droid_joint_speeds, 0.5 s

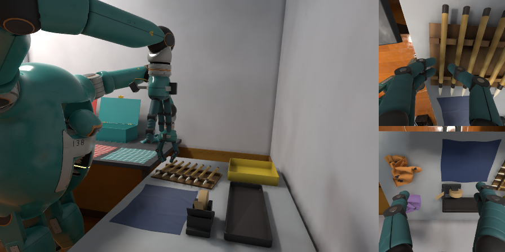R joints 121 63 -95 98 116 -85 -34, 463 -164 292, 0 0 -100, 0 100 0, 126, tips 0 -75 146, 12 74 147, -12 74 147. L joints 103 82 -116 120 -91 55 43, 377 310 65, 1 0 -100, 98 -22 1, 22, tips 0 20 146, 12 -19 147, -12 -19 147. Torso joints 476. Base. Camera 640 -789 420, -15 98 -17, 99 15 5

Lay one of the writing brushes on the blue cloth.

[0.00, 0.00, 0.00, 0.00, 0.00, 0.00, 0.00, 0.00, 0.000, 0.000, 0.000, 0.000, 0.000, 0.000, 0.000, 0.000, 0.000, -0.03, -0.02, -0.01, -0.01, -0.03, -0.03, 0.02, 0.82, 0.000, 0.000, 0.000, 0.000, 0.000, 0.000, 0.000, 0.000, 0.000, 0.000, 0.000, 0.000, 0.000]
